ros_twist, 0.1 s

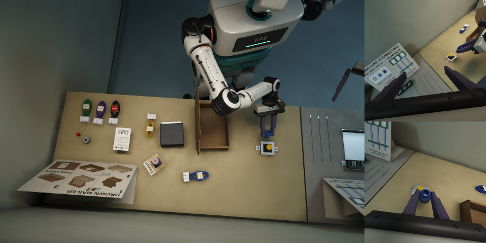R 466 40 117, 71 -5 -70, -7 -100 0, 37. L 461 342 319, 65 -41 -64, -69 -68 -26, 128. Base. Camera 601 -433 1256, -25 7 -96, 25 97 1

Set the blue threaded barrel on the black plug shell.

right_twist: {linear: {x: -0.015, y: 0.055, z: -0.080}, angular: {x: 0.00, y: -0.06, z: 0.16}}
right_gripper: {position: 0.027}
left_twist: {linear: {x: 0.000, y: 0.000, z: 0.000}, angular: {x: 0.00, y: 0.00, z: 0.00}}
left_gripper: {position: 0.128}
cmd_vel: {linear: {x: 0.000, y: 0.000}, angular: {z: 0.00}}
